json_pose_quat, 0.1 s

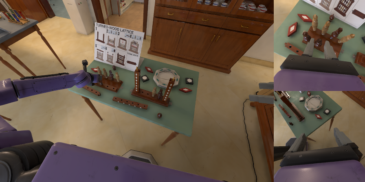R 496 -452 286, 45 54 -71, 76 -65 0, 94. L 562 379 115, 68 8 -73, 12 -99 0, 36. Base. Camera 120 14 694, 55 11 -83, 20 -98 0
{"right": {"position": [0.496, -0.452, 0.286], "rotation": [0.160, -0.839, -0.389, -0.345], "gripper": 0.094}, "left": {"position": [0.562, 0.379, 0.115], "rotation": [0.021, -0.927, -0.056, -0.370], "gripper": 0.036}, "base": [0.000, 0.000, 0.000]}

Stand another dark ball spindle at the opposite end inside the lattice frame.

{"right": {"position": [0.495, -0.452, 0.286]}, "left": {"position": [0.574, 0.381, 0.097]}}
